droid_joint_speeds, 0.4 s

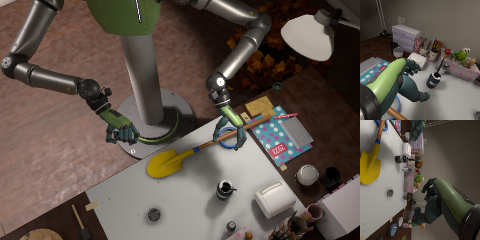R joints 63 28 -74 107 29 -45 -10, 586 49 263, 73 4 -68, 10 98 16, 29, tips 16 17 107, 16 77 108, 7 44 74, -10 41 66, -22 39 60. L joints -6 60 -12 121 0 -65 134, 518 412 187, 72 -23 -66, -31 -95 -1, 69, tips 15 -5 124, 21 -89 126, 4 -89 125, -12 -88 122, -27 -87 110. Camera 1053 317 1387, -46 -6 -89, -8 100 -3

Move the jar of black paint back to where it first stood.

done
